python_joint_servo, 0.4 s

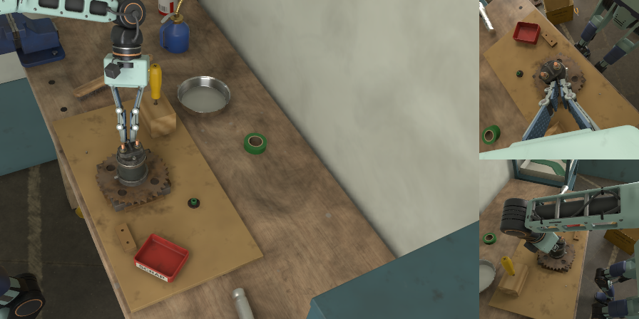R joints -55 42 -49 86 8 81 124, 477 101 144, -20 -42 -88, -90 43 -1, 8. Torso joints 357. Camera 225 -786 1125, 35 55 -76, 89 -46 8
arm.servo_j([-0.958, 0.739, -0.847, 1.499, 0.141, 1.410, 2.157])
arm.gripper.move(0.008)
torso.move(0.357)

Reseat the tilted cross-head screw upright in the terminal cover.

arm.servo_j([-0.956, 0.745, -0.843, 1.491, 0.144, 1.412, 2.158])
arm.gripper.move(0.000)
